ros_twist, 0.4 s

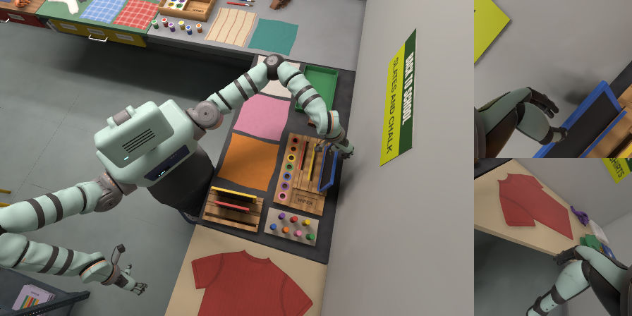R 345 -363 113, -12 0 -99, 99 0 -12, 81, tips 13 -10 103, 18 89 104, 3 90 105. L 529 518 215, 1 0 -100, -87 -50 0, 28, tips 13 -19 105, 18 -60 105, 4 -60 105. Base. Camera 546 46 1049, -30 19 -93, 66 75 -6

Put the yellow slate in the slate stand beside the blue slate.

right_twist: {linear: {x: 0.000, y: 0.000, z: 0.000}, angular: {x: 0.00, y: 0.00, z: 0.00}}
right_gripper: {position: 0.081}
right_thumb: {thumb_x: 0.000, thumb_y: 0.000, thumb_z: 0.000}
right_index: {index_x: 0.000, index_y: 0.000, index_z: 0.000}
right_middle: {middle_x: 0.000, middle_y: 0.000, middle_z: 0.000}
left_twist: {linear: {x: -0.062, y: -0.140, z: 0.029}, angular: {x: 0.00, y: 0.02, z: -0.52}}
left_gripper: {position: 0.028}
left_thumb: {thumb_x: 0.000, thumb_y: 0.000, thumb_z: 0.000}
left_index: {index_x: 0.000, index_y: 0.000, index_z: 0.000}
left_middle: {middle_x: 0.000, middle_y: 0.000, middle_z: 0.000}
cmd_vel: {linear: {x: 0.000, y: 0.000}, angular: {z: 0.000}}
